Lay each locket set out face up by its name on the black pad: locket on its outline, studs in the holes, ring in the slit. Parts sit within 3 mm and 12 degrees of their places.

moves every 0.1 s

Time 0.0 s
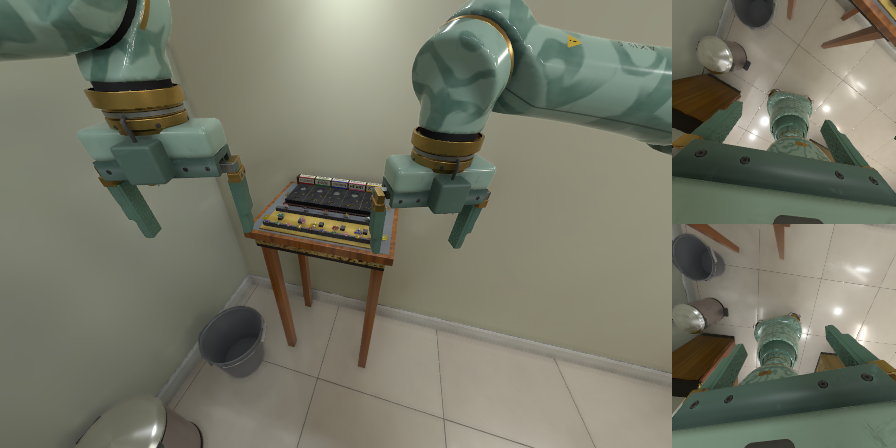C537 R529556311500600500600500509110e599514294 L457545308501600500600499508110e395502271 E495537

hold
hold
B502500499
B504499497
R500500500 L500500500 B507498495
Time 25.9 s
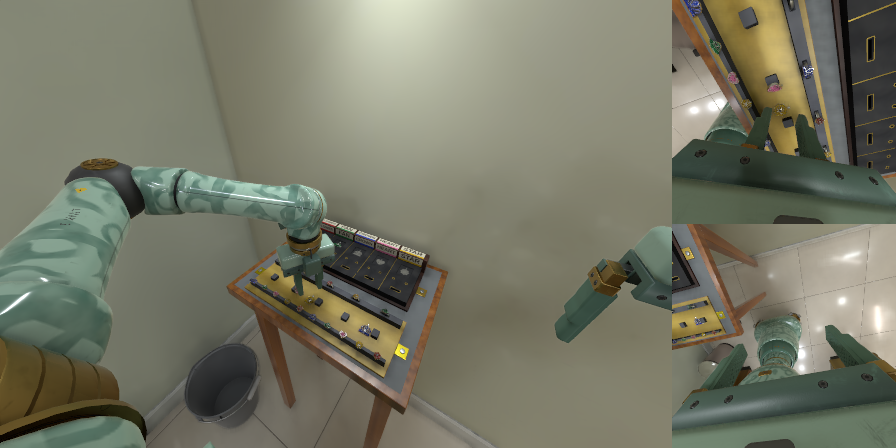C534 R574557276500600500585500447110e618515220 L486604339501600500590499543034e414536328 E532534

L498507498500495500500
L497513497500491500500
L497514497500493500500
L499511499
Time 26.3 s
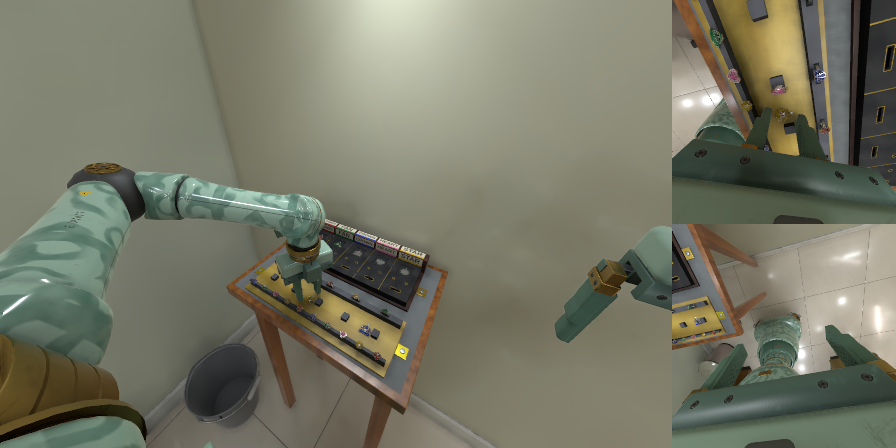C534 R574557276500600500585500447110e618515220 L485609338501600500586499551034e414538328 E532534

L499509499
L500508500
L500505500
L500503500
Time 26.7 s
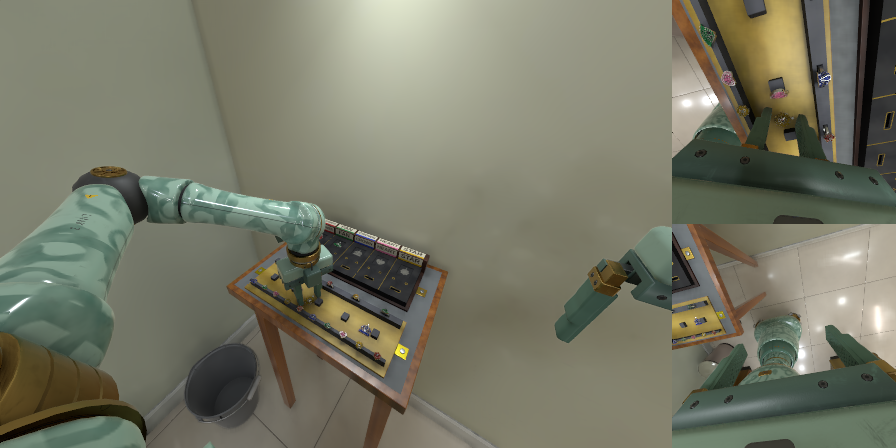C534 R574557276500600500585500447110e618515220 L485612338501600500586499550034e414539329 E532534

hold
hold
L500499499500500500485
hold
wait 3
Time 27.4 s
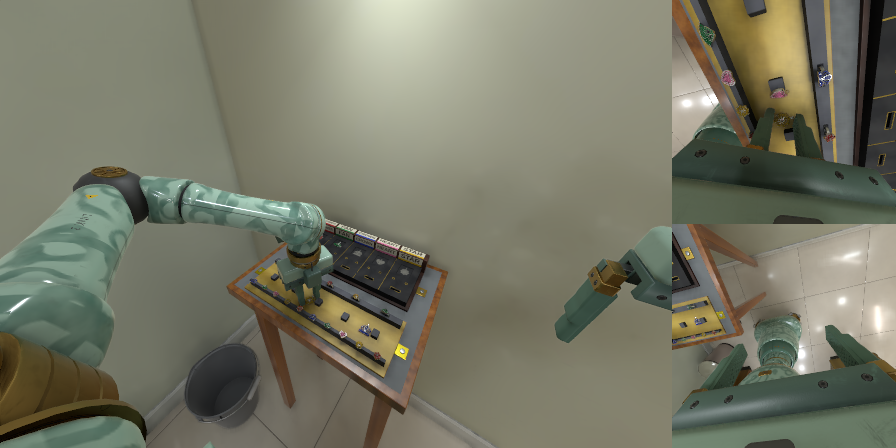C534 R574557276500600500585500447110e618515220 L485612338501600500586499550025e415539329 E532534

hold
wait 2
L499493500500500500490
L500486500
L501479500
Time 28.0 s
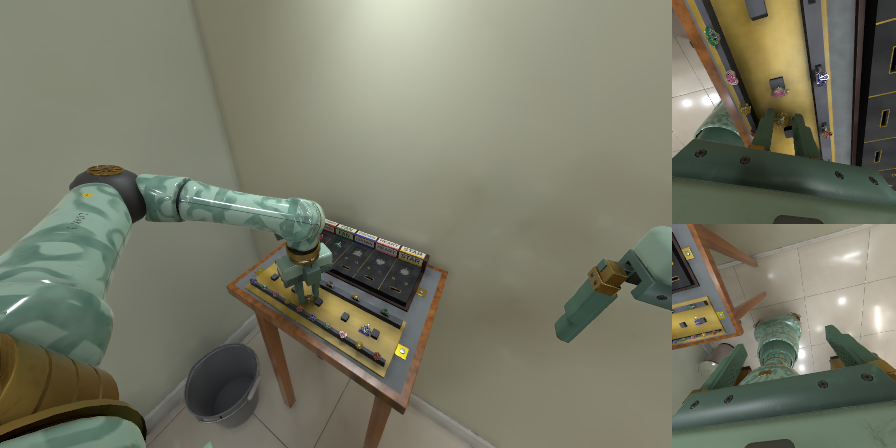C534 R574557276500600500585500447110e618515220 L485609338501600500586499550025e414538328 E532534

L504476500
L516480505500501500500e514485505
L530486510e530486511
L541493513500501501500
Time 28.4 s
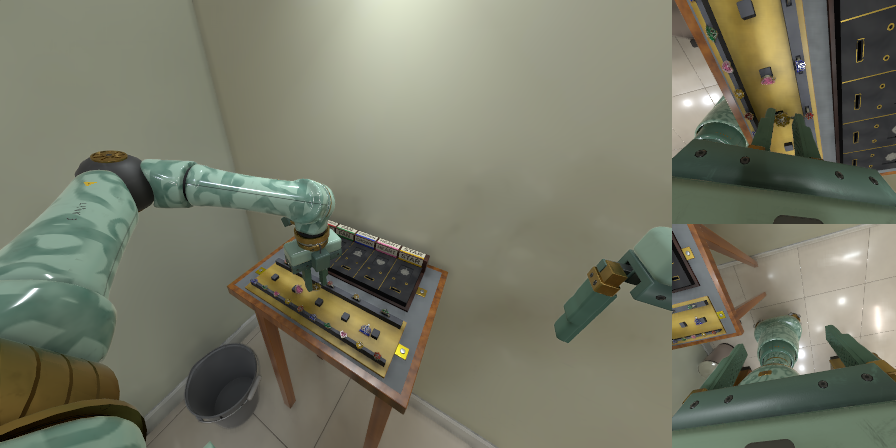C534 R574558277500600500585500447110e618515221 L492601341501600500587499550025e420533331 E532534

L547497515
L550499516501501499500
L550500516501501499500
L550500516501501499500
